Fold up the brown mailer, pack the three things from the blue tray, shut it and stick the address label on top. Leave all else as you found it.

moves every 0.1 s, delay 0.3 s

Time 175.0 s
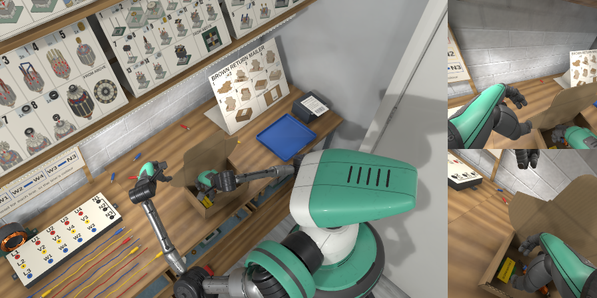C552 R489826454499600500437499578043t515517624i524576626m506574626r490540566l478539559e581801466 L453795450550577541563500422024t516470623i523433625m506431624r490460565l479460558e483805352

R542484536492500509500t500503500i500498500 Lt500499500i500502500m500501500r500500501l500500501
R543487537492500509500i500497499m500498499 Lt501493498i500504499m500504499r500500499l500500499
R544488537493500510500t500506498i500496499m500497498r500500498l501500498e562500512 Lt499511503i501494501m500496502r500500502l500500501
R544488537493500509500t500501500i500499500m500500499r500500501l501500500e564496509
R543487538492500510500i500501501m500501501r500500501
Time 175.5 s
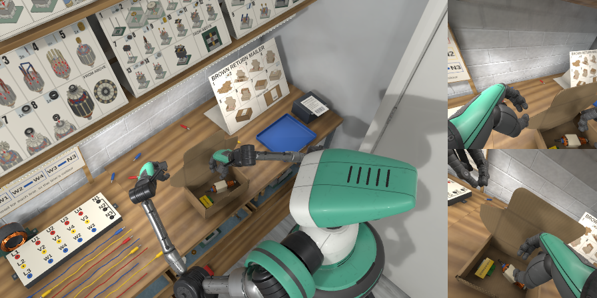C552 R503813466488599491437500578026t515525624i524566625m506566626r490540566l478539559e598802474 L453795450550577541563500422007t516461621i523440624m506438623r490460564l479461559e483805352

R540486539491500510500t500498501m500502501 Lt500504501
R533485542491500511500
R521481546490500513500
R509478549488500514500
R499476550488500515500
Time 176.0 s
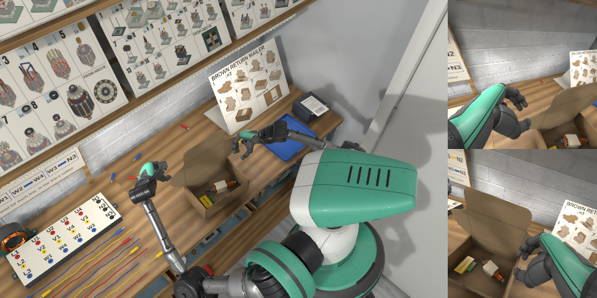C552 R523806484471593477437499578023t515527624i524565626m506566625r490540566l479539559e629800478 L453795450550577541563500422023t515472624i524434625m506434625r490460566l478461560e483805352

R495480541490501512500
R496489523495501507500
hold
hold
hold
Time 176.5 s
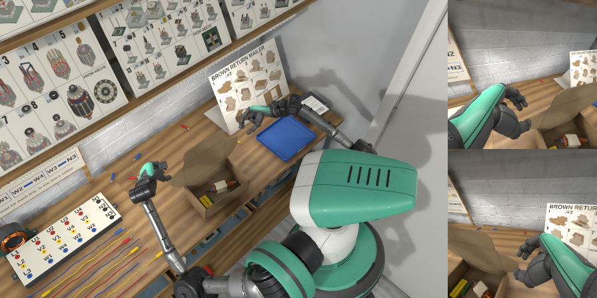C552 R527795506451578461437500578023t515527624i524566626m506566625r490540566l479539559e635798478 L453795450550577541563500422024t515473624i524434625m506434625r490460566l478461560e483805352

hold
hold
hold
hold
R500500500
hold
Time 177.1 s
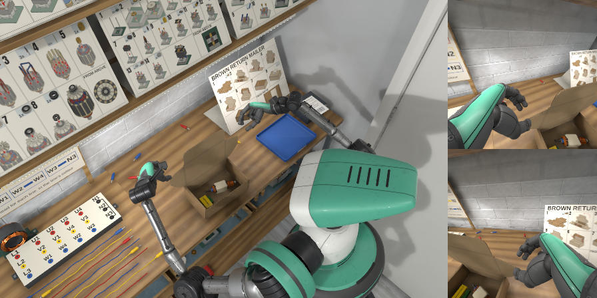C552 R526794508450577460437500578023t515527624i524566626m506566625r490540566l479539559e635798478 L453795450550577541563500422024t515473624i524434625m506434625r490460566l478461560e483805352

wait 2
R492509494500499500500 L507510503
R485519488 L514520506500499500500
R481526485500498500500 L518526508500498500500
R482523486 L516523508500498500500
R489515491500499500500 L510515505
R495506496
L501500500
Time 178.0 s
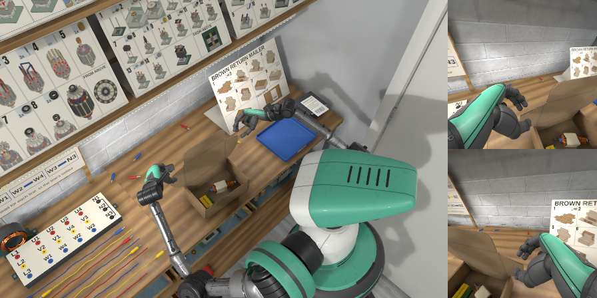C552 R520802504451577459436500577023t515527624i524566626m506566625r490540566l479539559e632801477 L458803452549577542564500423024t515473624i524434625m506434625r490460566l478461560e486809351

hold
R501499500
hold
hold
R501499500
hold
R501499500
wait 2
